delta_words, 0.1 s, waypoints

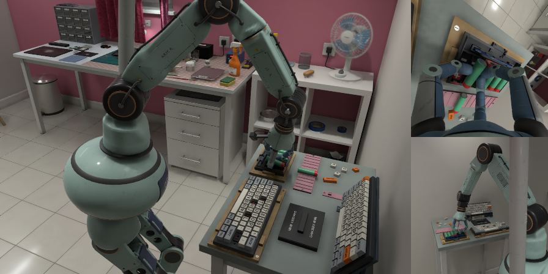R 232 641 966, -7 96 26, 44 -21 88, 12, tips 0 -22 133, 7 7 133, -7 7 134. Base. Camera 675, 0 50 87, 100 0 0

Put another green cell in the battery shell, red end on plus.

R right 4 down 1 near 3 tipaway 0 close 12t500505498i495495496m504495496 B500500500
